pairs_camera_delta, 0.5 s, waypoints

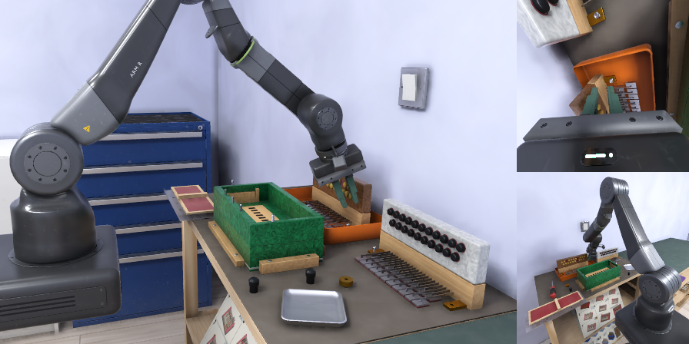R 209 64 1049, 35 83 43, -92 38 3, 17. Base. Camera 387, 1 -97 -23

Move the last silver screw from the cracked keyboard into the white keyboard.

position x=-3 y=+13 z=+16 rotation rx=+20.5 ry=+40.6 rz=+23.4
